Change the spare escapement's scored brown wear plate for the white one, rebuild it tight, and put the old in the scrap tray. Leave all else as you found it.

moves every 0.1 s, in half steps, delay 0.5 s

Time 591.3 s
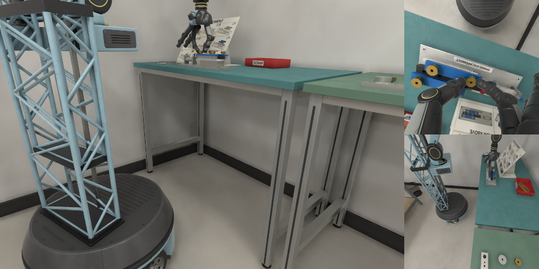C520 R500501573500600499419501558020t500476676i530626655m500519680r470627655e434348528

R500502500500582500500e479506525
R500502498500600500500
R500502498500600500500t500503499m500497497
R500502498500600500500t500504498m500497496
R500502498500602500500t500505498e473510533
R498500500500600500500t500506497m500492495
R498500500500600500500t500506498m500488496
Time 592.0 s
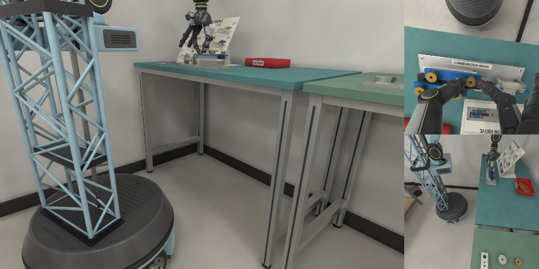C520 R500501573500600499438500578019t500476676i530626655m500518679r470627655e433348531

R500500500500600500500t500506498m500485496
R500500498500600500500e471514537
R500502498500600500500t500499501m500497501
R498502498500602500500t500498502m500495501
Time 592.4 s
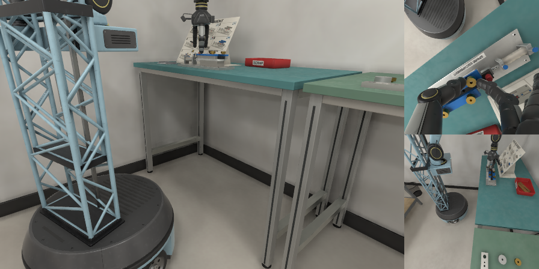C520 R500501573500600500506500600021t500477676i530626655m500521678r470627655e428350536

R498502498500604500500m500493501e466522541
R498502498500604500500t500498502m500489499
R498502500500602500500t500500501m500486497
R498504498500600500500t500502499m500484493e464530547
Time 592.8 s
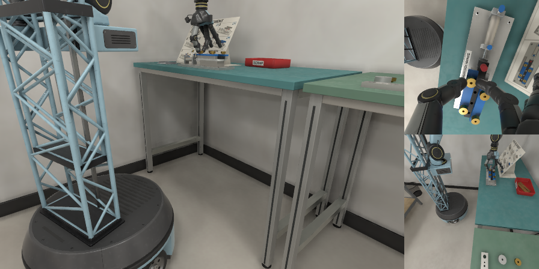C520 R500501573499600500571500570018t500478675i530626655m500519678r470627655e422353543

R496504498500598500500m500486494
R494504500500598502500t500504497m500489495
R494502500500600502500t500505496m500489495e464540551
R494502502500600502500t500506496m500490495
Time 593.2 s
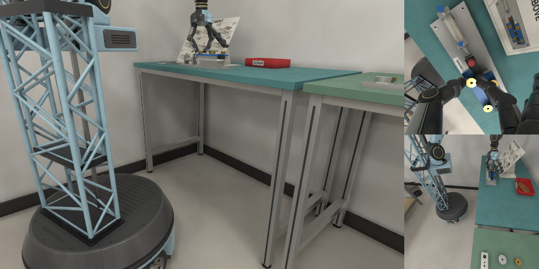C520 R500501573500600501600500503021t500476677i530626655m500520681r470627655e415357551

R494502504498598500500t500507496
R498502502500596500500t500506498m500489495
R498502502500596500500t500504500m500486494e468550547
R498502502500596500500
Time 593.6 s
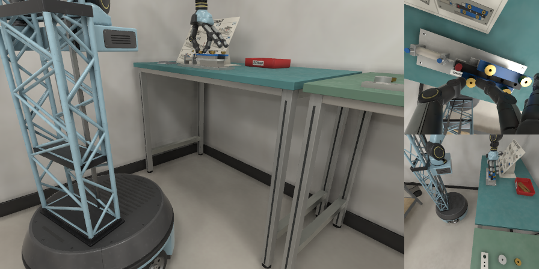C520 R501501573501600501576500436019t500476677i530626655m500518680r470627655e408363560

R498502502500594500500
R498502502500592500500e476552539
R498502502500590502500
R500504502500590502500t500499501m500497500
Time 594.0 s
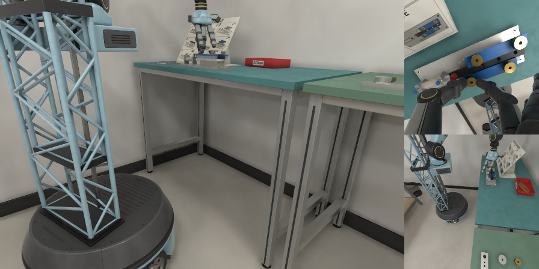C520 R500501573501600500515500401018t500479674i530626655m500520679r470627655e401371570

R500504502500588500500t500498502m500495500e485552535
R500504502500558500500t500497502m500493499
R500504502500522500500t500498502m500490498
R502502498t500500501m500489496
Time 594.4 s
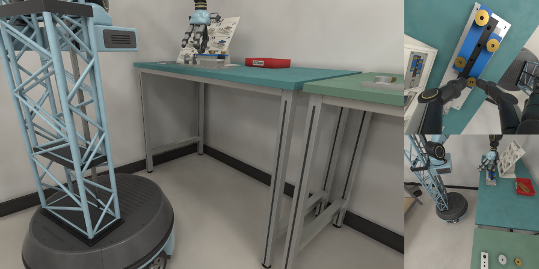C520 R500501573501600500441501419017t500478675i530626655m500519678r470627655e394384580

Rt500503499m500487495
Rm500489496
Rt500501499m500497499
Rt500499500m500501500
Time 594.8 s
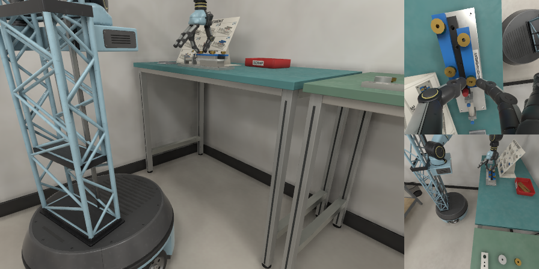C520 R499501574501600500409501458020t500475677i530626655m500519679r470627655e391391585

Rm500501500
Rt500498500m500501500
R500498500500488500500t500498500m500501500
R500496500500472500500t500496500m500503500
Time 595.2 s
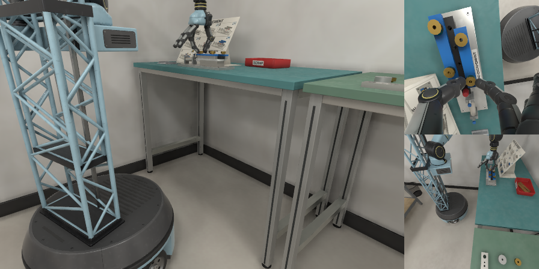C520 R499501573501600500409501458019t500475677i530626655m500518679r470627655e391391585

R500494498500446500500t500494500m500507500
R502494498500422500500t500497499i500499501m500506499r500499501e515460473
R500496498498408500500t500500499m500504499
R500498500498406500500t500502499m500500499r500498502
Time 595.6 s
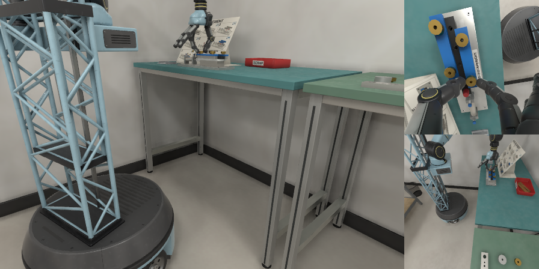C520 R500501574501600500410501457023t500474677i530626655m500520679r470627655e392391585

R500498502500406500500t500502499i500499501
R500498500500406500500e526452459
R500500500500404500500
R498500500500402500500t500501500e528456459
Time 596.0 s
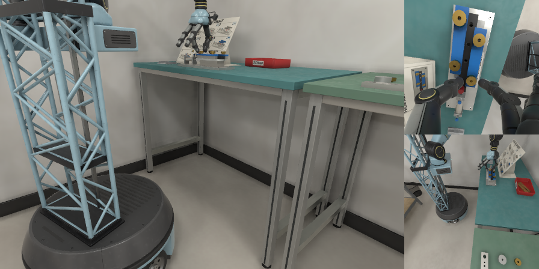C520 R500500573501600500444500417033t500470677i530626656m500526679r470626655e394383579

R500498498500402500500
R500498500500402500500
R500498500500402500500
R502498500500400500500e532466455
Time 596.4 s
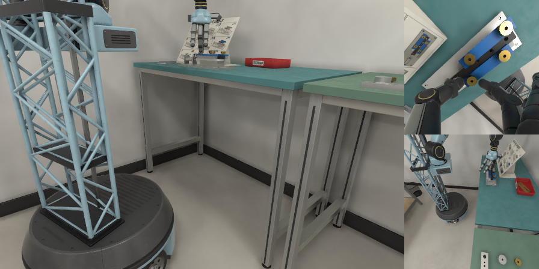C520 R500501573500600500510500400031t500472676i530625656m500526678r470625657e400372571

R500500500500400500500
R500500500500400500500
R500498498500398500500
R500498498500398500500e532476459
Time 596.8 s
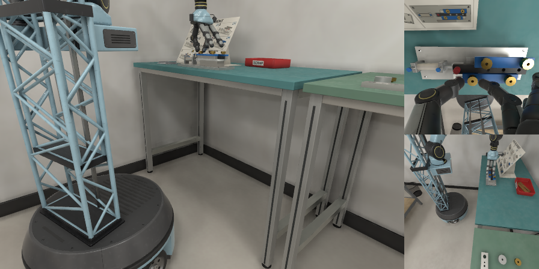C520 R500500573500600500567500426030t500472676i530625656m500526678r470625657e405365563

R500500500500400500500
R500500500500400500500
R502498500500398500500
R500498500500398500500e529486467
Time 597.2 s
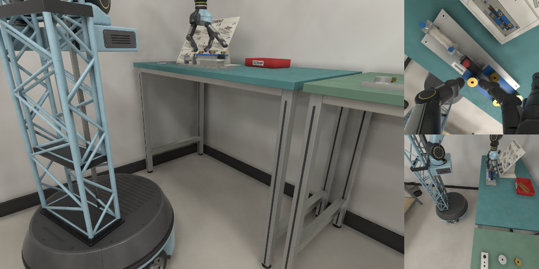C520 R500500573500600500600500499030t500472676i530625656m500526678r470625657e414356551

R500500500500400500500
R500500500498400500500
R500500498500398500500
R500500500500398500500
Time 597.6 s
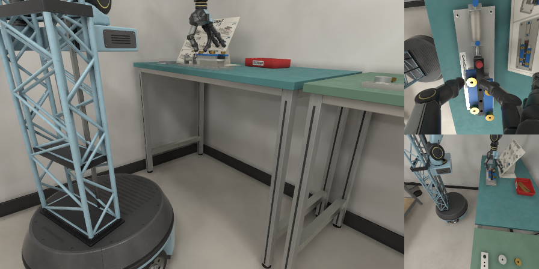C520 R500500573500600500574500567030t500472676i530625656m500526678r470625657e421352543

R500500498500402500500e521494475
R500498500500404500500
R500502500500404500500
R500508500500402500500
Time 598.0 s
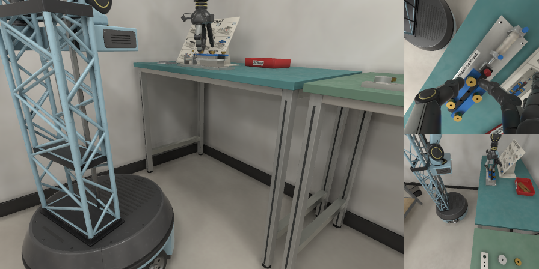C520 R500500573500600500509500600030t500472676i530625656m500526678r470625657e427350536

R500508500500424500500
R500504500500462500500
hold
hold
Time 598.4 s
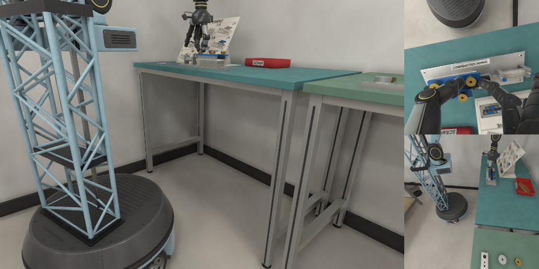C520 R500500573500600500442500581030t500472676i530625656m500526678r470625657e432348531

Rt500505500i500501499m500491500r500502498
hold
hold
Rt500503500m500495499
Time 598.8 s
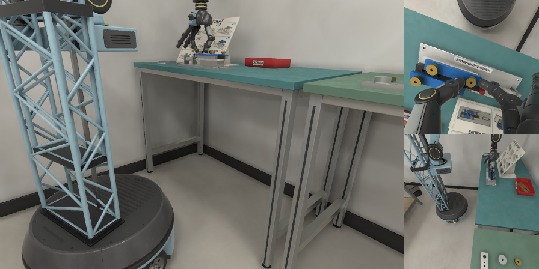C520 R500502573500600500417500556030t500472676i530625656m500526678r470625657e435348528

Rt500505499m500492498
Rt500507499m500489497
Rt500508498m500486496
Rt500509498m500484495
Rt500510497m500483494
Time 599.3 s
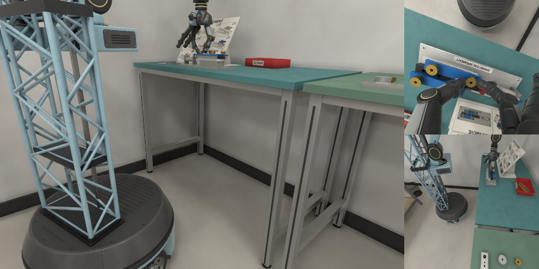C520 R500502573500600500418500557022t500475676i530626656m500520679r470626655e435348528

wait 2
R500500500500540500500
R500500500500580500500e479506525
R500500500500598500500
R500502500500598500500
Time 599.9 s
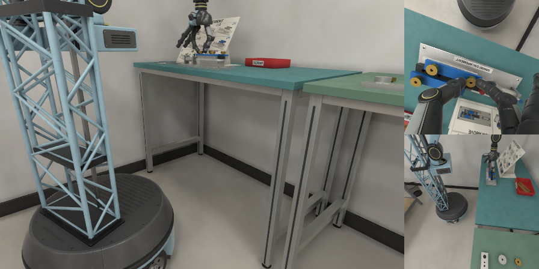C520 R500502573500600500418500557019t500476677i530626656m500519679r470627655e435348528

R500502500500598500500
R500500498500600500500e475510533
R498500498500602500500
R498502498500602500500
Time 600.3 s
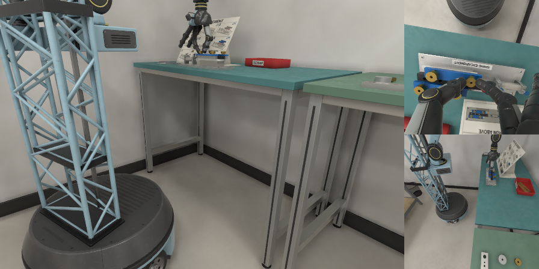C520 R500501573500600500443500582019t500476677i530626656m500518679r470627655e431349532

R498502498500602500500
R498502498500602500500e469516537
R498502498500602500500
R498502500500602500500
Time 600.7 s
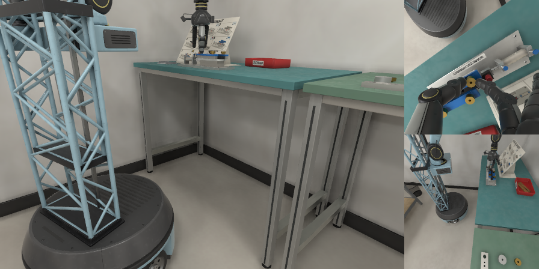C520 R500501573500600500503500600019t500477676i530626656m500519679r470627655e428350537

R498502498500602500500t500500499m500496498e466520543
R496502500500602500500m500494497
R496502500500602500500t500500498m500491495
R498502500500604500500t500501498m500488494e464530545
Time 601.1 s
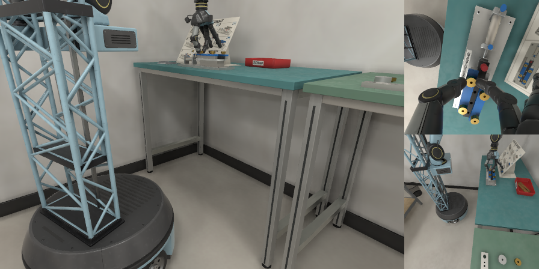C520 R500502573500600500576500564019t500477676i530626656m500519679r470627655e420354545

R498502498500602500500t500502498m500484493
R496500500500600500500t500503499m500482493e462536549
R496500500500598500500
R496500502500598500500
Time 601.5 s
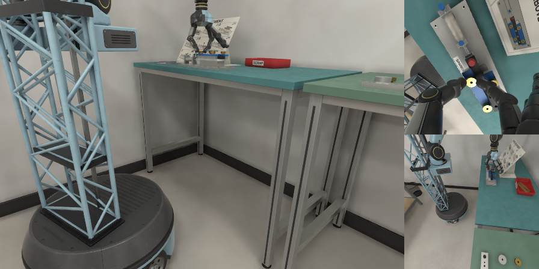C520 R500502573500600500600500495021t500476676i530626656m500521679r470627655e413358554

R494500502500598500500e464544547
R496502502500594500500t500502502m500496501
R496502502500590500500t500504502m500494501e470548543
R496502502500584502500t500505503m500492501
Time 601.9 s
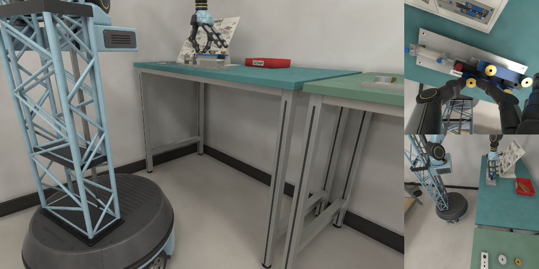C520 R500502573500600501577500436020t500476675i530626656m500519678r470627655e408363561

R498502502500576502500t500506501m500488498
R500504502500568500500m500485495e483538531
R500504500500560500500t500506497m500486494
R500504498500550500500
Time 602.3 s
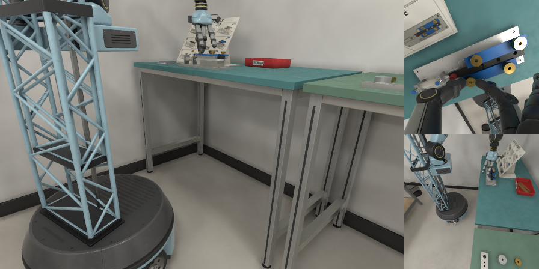C520 R500502573501600500516500401020t500476675i530626656m500519678r470627655e401372571

R500504498500540500500e491526520
R500504500500526500500
Rt500501497m500496496
Rt500501496m500497496
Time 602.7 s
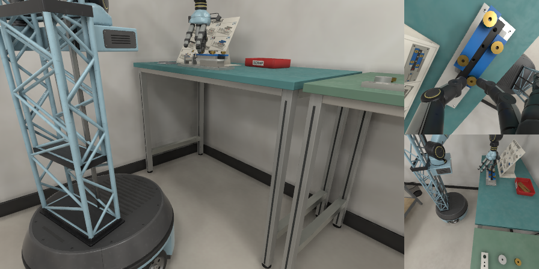C520 R500501573501600500455501411019t500477678i530626656m500520681r470627655e395382579

Rt500501495
Rt500502496m500493496
Rt500504498m500490496
R500498500500504500500t500504501m500487497
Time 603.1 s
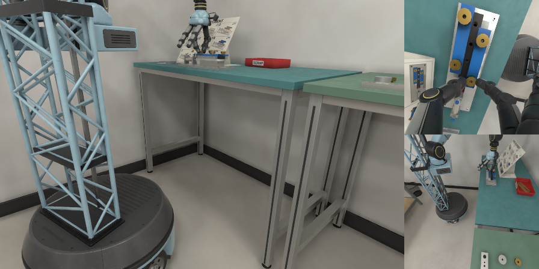C520 R500501573501600500434501425019t500477677i530626656m500519680r470627655e393385581

R500498500500522500500
R500498500500538500500
R500500500500546500500t500501503m500497500
R502502500500544500500t500502503m500496500e493528518
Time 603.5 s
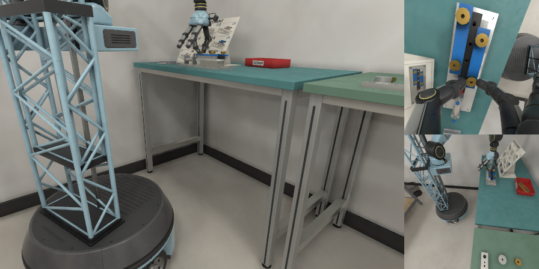C520 R500502573501600500434501425020t500476673i530626656m500519677r470627655e394385581

R502502500500528502500t500503503m500495499
Rt500504501m500493498
Rt500505499m500491497
Rt500506496m500489495
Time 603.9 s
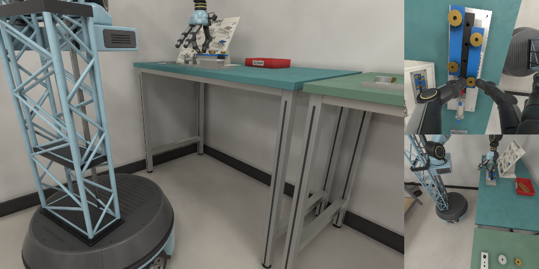C520 R499501573501600500424501435018t500477675i530626656m500518678r470627655e393387583

Rt500501498m500497499
Rt500500499m500499500
Rt500500501m500501500
Rt500499501m500501500
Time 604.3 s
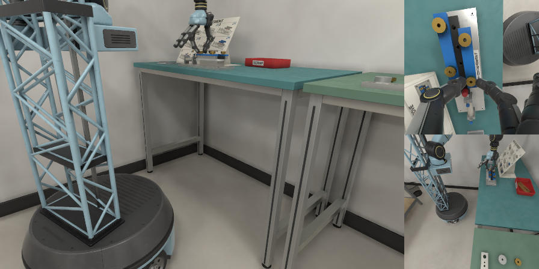C520 R500501573500600500412500452019t500476678i530626656m500519679r470627655e392391585

Rm500501500
Rt500499500m500501500
Rt500496500m500504500
Rt500495499m500506499r500499501
Rt500494498i500499501m500508499
Rt500496498m500505499
Rt500499499m500502500r500499501
hold
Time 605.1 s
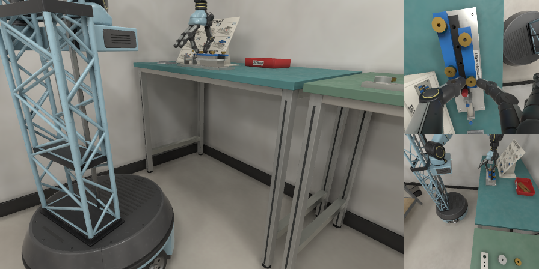C520 R500502573500600500413500451023t500475678i530626656m500521679r470627655e392391585

Rr500499501
hold
hold
hold
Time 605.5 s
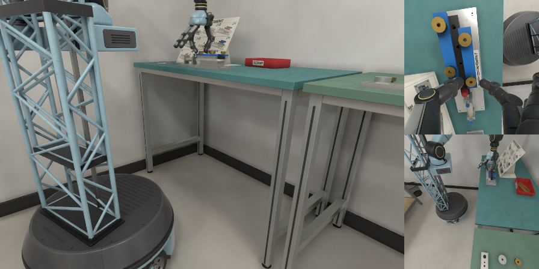C520 R500502573500600500413500452034t500470676i530625656m500528678r470625656e392391585

hold
R500498498
R500494498
R500482500
R502468502500496500500
R508454500500478500500
R518452499500454500500
R532464499500430500500e531458469
R542480502500414500500e545460470
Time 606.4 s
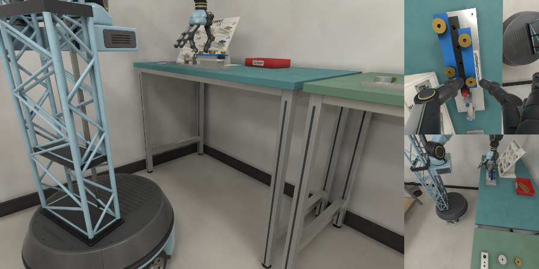C520 R500501573500600500413500452034t500470676i530625656m500527678r470625657e392390585

R544496504500410500500e555462470
R546504502500410500500e561466470
R536514501500430500500e551480482
R522524501500464498500
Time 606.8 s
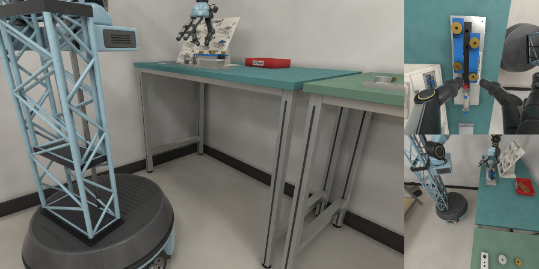C520 R503491573500600500431500428034t500470676i530625656m500527678r470625657e395382579

R506526500
R500520500
R500512500
R500508500
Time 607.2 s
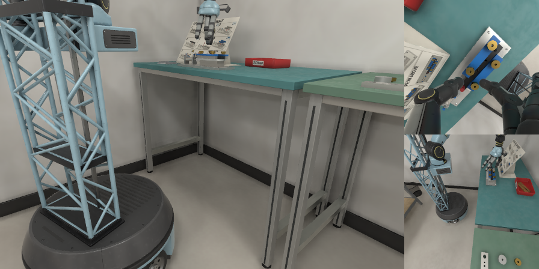C520 R512491574500600500481500402034t500470676i530625656m500527678r470625657e404376574

hold
R500502498
hold
hold
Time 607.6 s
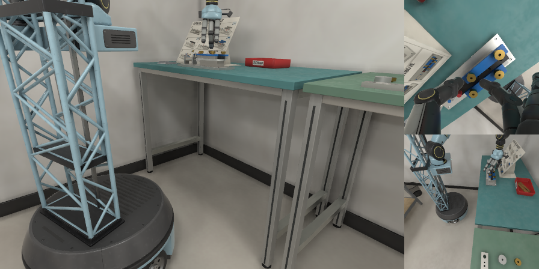C520 R513496574501600500490500401034t500470676i530625656m500527678r470625657e408377575

hold
R500510500t500503499i500499501m500497499
R500520500t500507498i500496504m500490497r500496503
R500524500t500503499i500499501m500496499r500499500
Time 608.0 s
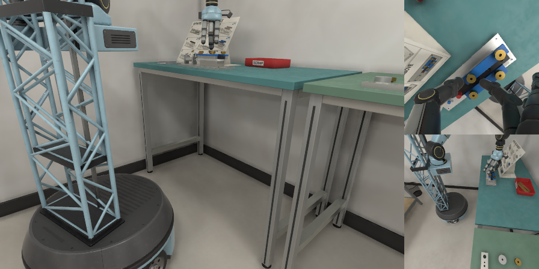C520 R513497574501600500489500401034t500470676i530625656m500527678r470625657e408377575

R500522500t500507498i500496504m500491497r500496503
R498514500t500498501i500501499m500504502r500503498
Rt500498501i500503497
Ri500503497m500506502
hold
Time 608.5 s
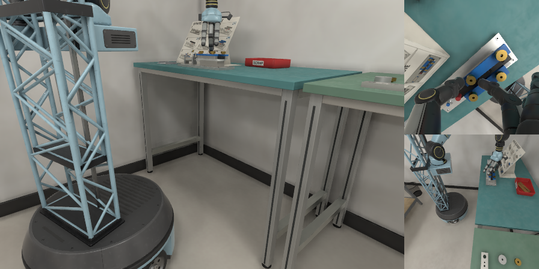C520 R513500574501600500489500401026t500473675i530624658m500522677r470623658e409378575

Rt500504500i500502498m500492500r500501499
hold
hold
Rt500504500m500495499
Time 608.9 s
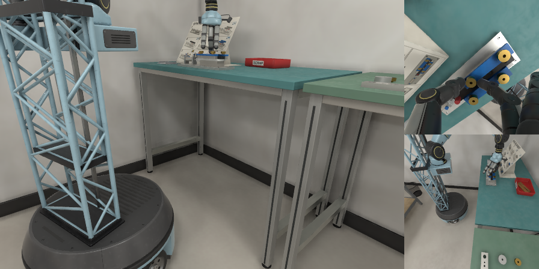C520 R513502574501600500489500401027t500474676i530624658m500524678r470625657e410379576

Rt500505499m500493498
Rt500507499m500490497
Rt500508498m500488496
Rt500509498m500485495
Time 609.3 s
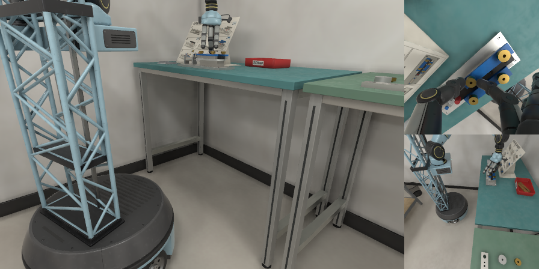C520 R513502574501600500489500401020t500476676i530626656m500519679r470625657e410379576

Rt500510497m500483494
Rm500482494
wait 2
R500500500500536500500
R500500500500570500500e485538529
R500502500500576500500
R502500500500562500500
R502500500500548500500
R500502500500536500500e493522516
R498502500500520500500t500501499m500498498
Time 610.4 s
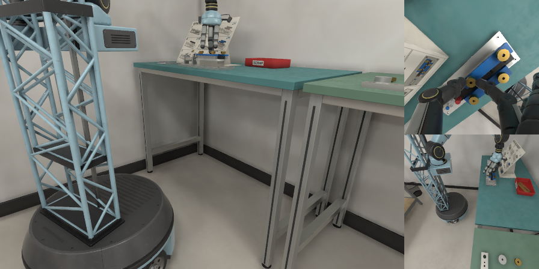C520 R513502574501600500480500402018t500477677i530626656m500518679r470625657e409380577

Rm500497497
R500502500t500502498m500495496
Rt500504498m500492496
Rt500506497m500490496
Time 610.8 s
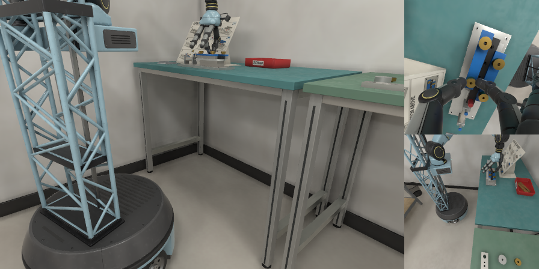C520 R513502574501600500438500421018t500477676i530626656m500518679r470625657e407386582

Rt500507498m500487497
R500500500500512500500
R500500500500530500500
R500500500500544500500t500502501m500497500
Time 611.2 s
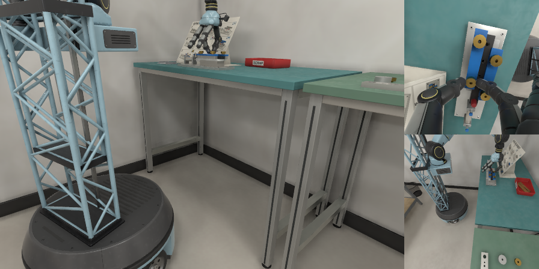C520 R513502574501600500432500427021t500476676i530626656m500519678r470625657e406388583

R500500500500548500500t500503501m500495499e493526518
R500500502502538500500t500504500m500493498
R500502502502520500500t500506500m500490497
Rt500506498m500487495
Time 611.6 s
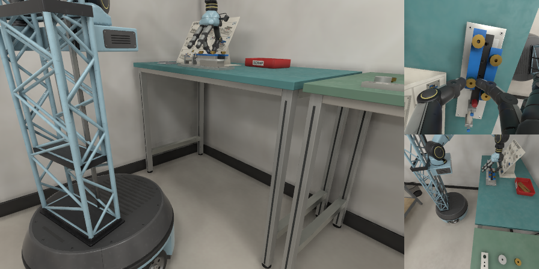C520 R513502574501600500428500431020t500476676i530626656m500519678r470625657e406389584

Rt500506498m500485494
hold
Rt500500499m500499500r500501499
Rt500500501m500500501r500501500
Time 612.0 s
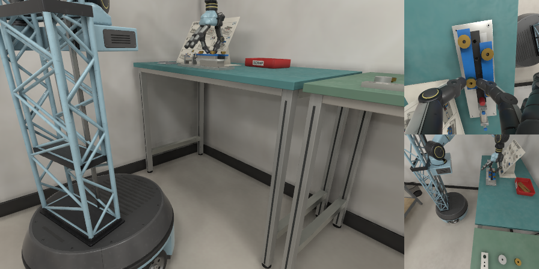C520 R513502574501600500411501455020t500476677i530626656m500520679r470625657e404393586

Rm500501500
Rt500499501
Rt500499500m500501500
Rt500498500m500501500
Rt500495499m500505500
Rt500494499i500499501m500508499
Rt500496499m500506499
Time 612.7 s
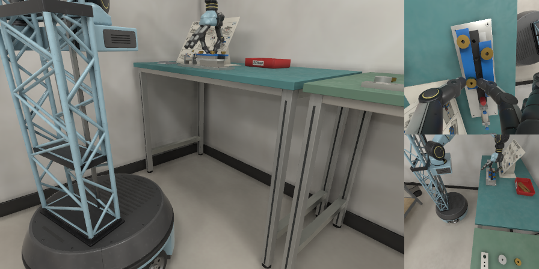C520 R513502574501600500410501455022t500476678i530626656m500521679r470625657e405393587

Rt500498499m500503499
Rt500500499m500500499
Rr500499500
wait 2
Rr500501500
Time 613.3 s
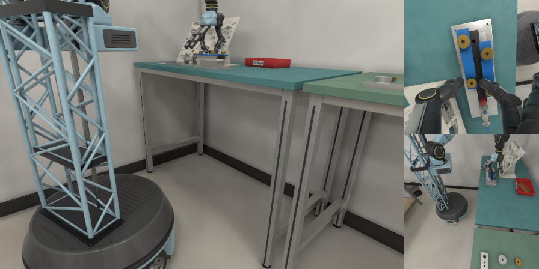C520 R513502574501600500411501455035t500470677i530625656m500528679r470625656e405393587

Rr500500501
R500498500r500500501
R500496500
R500490500
R500482500
